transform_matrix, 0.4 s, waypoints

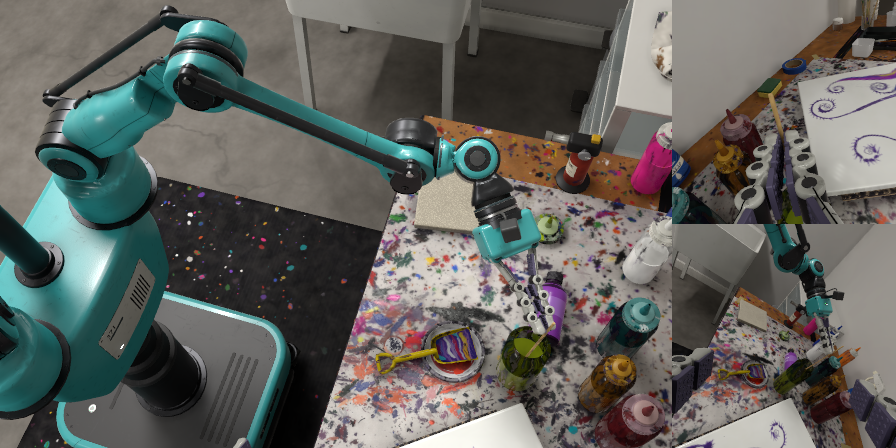R 563 -213 423, 23 90 -38, 91 -6 41, 116. L 829 100 272, 58 -70 -42, -77 -63 0, 3. Camera 733 -314 1289, -21 42 -88, 95 31 -8
right matrix: -0.345 0.911 0.226 0.563 0.434 -0.058 0.899 -0.213 0.832 0.408 -0.376 0.423; gripper: 0.116
left matrix: 0.261 -0.775 0.575 0.829 -0.326 -0.632 -0.703 0.100 0.909 -0.004 -0.417 0.272; gripper: 0.003

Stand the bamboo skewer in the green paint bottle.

right matrix: -0.346 0.911 0.226 0.563 0.434 -0.058 0.899 -0.213 0.832 0.409 -0.375 0.423
left matrix: 0.266 -0.776 0.573 0.828 -0.337 -0.631 -0.699 0.100 0.903 -0.007 -0.429 0.259; gripper: 0.000
